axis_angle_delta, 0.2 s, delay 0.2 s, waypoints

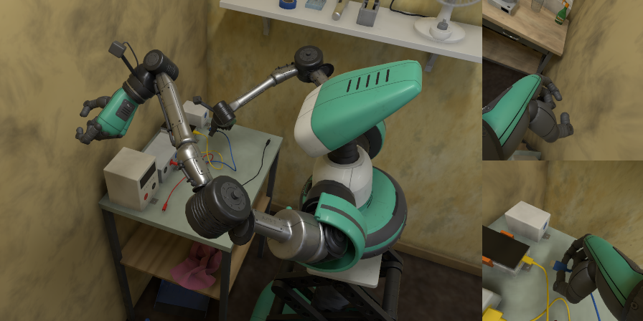R 538 -313 875, 32 0 -95, 0 -100 0, 5, tips 18 32 107, 18 60 109, 6 45 63, -10 43 56, -22 42 51. L 626 260 1294, 88 7 -46, 27 -88 39, 14, tips 17 -27 107, 17 -67 108, 6 -44 74, -10 -40 66, -22 -39 60. Base. Camera 69 861 1901, 21 -70 -68, -94 -34 6

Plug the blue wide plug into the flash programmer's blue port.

right position: -0.1 -8.8 -2.1; rotation: -0.89 -0.30 -0.35 0.3; gripper: 0.1; thumb: 0.0 0.7 -0.4; index: 0.2 -0.9 -0.6; middle: 0.0 0.0 0.0; ring: 0.0 0.0 0.0; little: 0.1 -0.1 0.0
left position: 0.0 0.0 -0.1; rotation: 0.20 0.97 0.10 0.5; gripper: 1.4; thumb: -0.1 0.1 0.0; index: 0.0 0.0 0.0; middle: 0.0 0.0 0.0; little: 0.1 0.0 0.0
base: 0.0 0.0 0.0
